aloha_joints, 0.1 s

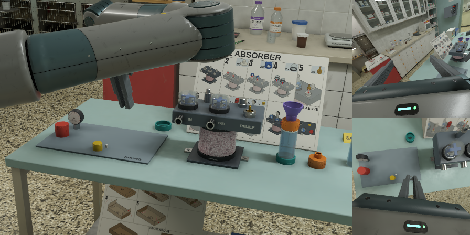R joints 105 53 -100 126 -102 83 81, 572 -260 173, 35 -4 -94, -11 -99 0, 12. L joints 57 35 -10 138 -124 89 19, 601 183 443, 83 -52 -20, -55 -82 -17, 128. Torso joints 674. Base. Camera -390 -825 575, 85 37 -37, 41 -91 3
[0.990, 0.617, -0.172, 2.411, -2.173, 1.546, 0.339, 1.00, 1.825, 0.919, -1.746, 2.207, -1.787, 1.443, 1.418, 0.10, 0.674, 0.000, 0.000, 0.000]

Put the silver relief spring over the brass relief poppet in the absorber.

[0.991, 0.617, -0.173, 2.410, -2.173, 1.547, 0.339, 1.00, 1.898, 0.997, -1.725, 2.103, -1.703, 1.491, 1.305, 0.07, 0.674, 0.000, 0.000, 0.000]
